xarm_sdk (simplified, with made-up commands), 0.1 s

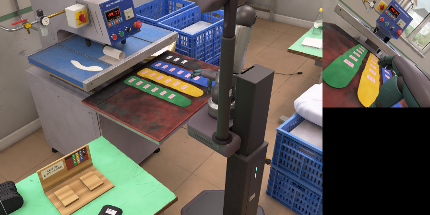R 343 -157 233, 49 9 -87, 85 15 50, 96, tips 15 -18 120, 21 111 121, 4 112 122, -13 113 118, -28 109 98. Base. Camera -777 1132 1296, 61 -54 -58, -69 -72 -5
arm.set_servo_cartesian([343.4, -156.9, 232.8, 150.0, -0.1, 100.1])
arm.set_gripper_position(850)
arm.move_thumb(15.1, -17.7, 120.1)
arm.move_index(20.9, 111.3, 121.0)
arm.move_middle(3.8, 112.0, 122.4)
arm.move_ring(-12.6, 112.7, 118.4)
arm.move_little(-27.9, 109.3, 98.4)
base.move(0.0, 0.0, 0.0)

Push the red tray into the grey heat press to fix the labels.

arm.set_servo_cartesian([343.0, -157.3, 232.9, 150.0, -0.1, 100.1])
arm.set_gripper_position(847)
arm.move_thumb(14.9, -17.8, 120.1)
arm.move_index(20.8, 111.3, 121.0)
arm.move_middle(3.8, 112.1, 122.4)
arm.move_ring(-12.5, 111.9, 118.1)
arm.move_little(-27.8, 108.4, 99.2)
base.move(-56.1, 6.0, -1.1)
